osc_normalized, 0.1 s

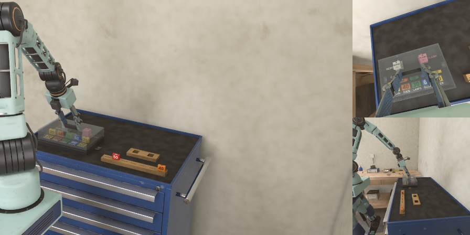R 525 140 1054, 44 1 -90, 0 -100 -1, 59. Base. Camera -683 -659 1700, 89 25 -39, 31 -95 9

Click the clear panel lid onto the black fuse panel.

[0.000, 0.000, -0.003, 0.000, 0.002, 0.004, 0.28, 0.000, 0.000, 0.000]
